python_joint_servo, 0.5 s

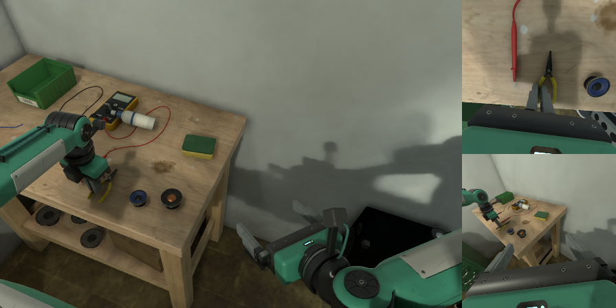R joints 94 -11 -94 119 -155 82 -87, 371 283 217, 63 65 -42, 72 -69 0, 110. L joints 40 97 -59 86 97 -71 -16, 403 737 26, 1 0 -100, -9 -100 0, 6. Torso joints 562. Camera 68 290 707, 64 17 -75, 34 -94 7
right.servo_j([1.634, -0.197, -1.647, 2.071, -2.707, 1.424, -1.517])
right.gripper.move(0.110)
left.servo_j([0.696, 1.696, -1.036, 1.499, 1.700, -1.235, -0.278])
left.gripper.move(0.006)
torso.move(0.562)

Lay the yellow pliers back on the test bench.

right.servo_j([1.634, -0.198, -1.646, 2.069, -2.706, 1.424, -1.518])
left.servo_j([0.682, 1.682, -1.051, 1.491, 1.696, -1.206, -0.277])
left.gripper.move(0.000)
